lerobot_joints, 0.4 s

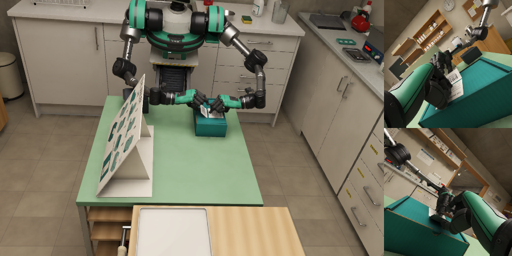R joints 56 10 -43 68 118 -54 -76, 560 137 905, 1 78 -62, 6 62 78, 17, tips 14 24 124, 15 69 126, 7 43 74, -10 40 66, -21 39 59. L joints 65 48 -55 65 143 -77 -91, 564 179 878, 3 -63 -77, -1 77 -63, 0, tips 21 -45 81, 17 -49 125, 6 -43 74, -10 -40 66, -22 -39 59. Torso joints 194. Base. Camera 1763 -24 1683, -80 8 -60, 3 100 9
{"right_j1.pos": 56.4, "right_j2.pos": 10.2, "right_j3.pos": -43.3, "right_j4.pos": 68.1, "right_j5.pos": 117.6, "right_j6.pos": -53.5, "right_j7.pos": -76.0, "right_grip.pos": 18, "right_thumb_x.pos": 14.3, "right_thumb_y.pos": 24.1, "right_thumb_z.pos": 124.2, "right_index_x.pos": 15.3, "right_index_y.pos": 69.3, "right_index_z.pos": 125.6, "right_middle_x.pos": 6.7, "right_middle_y.pos": 43.3, "right_middle_z.pos": 73.6, "right_ring_x.pos": -10.0, "right_ring_y.pos": 40.0, "right_ring_z.pos": 65.8, "right_little_x.pos": -21.0, "right_little_y.pos": 39.1, "right_little_z.pos": 59.4, "left_j1.pos": 64.8, "left_j2.pos": 47.5, "left_j3.pos": -54.7, "left_j4.pos": 65.5, "left_j5.pos": 142.5, "left_j6.pos": -76.6, "left_j7.pos": -90.9, "left_grip.pos": 0, "left_thumb_x.pos": 21.4, "left_thumb_y.pos": -44.5, "left_thumb_z.pos": 80.7, "left_index_x.pos": 16.9, "left_index_y.pos": -49.5, "left_index_z.pos": 125.0, "left_middle_x.pos": 6.1, "left_middle_y.pos": -43.4, "left_middle_z.pos": 74.3, "left_ring_x.pos": -9.5, "left_ring_y.pos": -40.4, "left_ring_z.pos": 65.9, "left_little_x.pos": -22.4, "left_little_y.pos": -38.7, "left_little_z.pos": 59.3, "t1.pos": 193.5, "forward.pos": 0.0, "left.pos": 0.0, "turn_left.pos": 0.0}

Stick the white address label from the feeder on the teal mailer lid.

{"right_j1.pos": 56.4, "right_j2.pos": 10.3, "right_j3.pos": -43.2, "right_j4.pos": 68.1, "right_j5.pos": 117.6, "right_j6.pos": -53.6, "right_j7.pos": -76.0, "right_grip.pos": 17, "right_thumb_x.pos": 16.3, "right_thumb_y.pos": 25.1, "right_thumb_z.pos": 124.3, "right_index_x.pos": 14.8, "right_index_y.pos": 69.4, "right_index_z.pos": 125.6, "right_middle_x.pos": 6.7, "right_middle_y.pos": 43.6, "right_middle_z.pos": 73.6, "right_ring_x.pos": -10.0, "right_ring_y.pos": 39.9, "right_ring_z.pos": 65.8, "right_little_x.pos": -21.0, "right_little_y.pos": 39.1, "right_little_z.pos": 58.8, "left_j1.pos": 64.7, "left_j2.pos": 47.3, "left_j3.pos": -54.8, "left_j4.pos": 65.2, "left_j5.pos": 142.3, "left_j6.pos": -76.6, "left_j7.pos": -91.1, "left_grip.pos": 0, "left_thumb_x.pos": 21.4, "left_thumb_y.pos": -44.6, "left_thumb_z.pos": 80.7, "left_index_x.pos": 17.9, "left_index_y.pos": -46.3, "left_index_z.pos": 124.0, "left_middle_x.pos": 6.1, "left_middle_y.pos": -43.4, "left_middle_z.pos": 74.2, "left_ring_x.pos": -9.5, "left_ring_y.pos": -40.4, "left_ring_z.pos": 66.0, "left_little_x.pos": -22.4, "left_little_y.pos": -38.7, "left_little_z.pos": 59.3, "t1.pos": 193.3, "forward.pos": 0.0, "left.pos": -0.1, "turn_left.pos": 0.0}
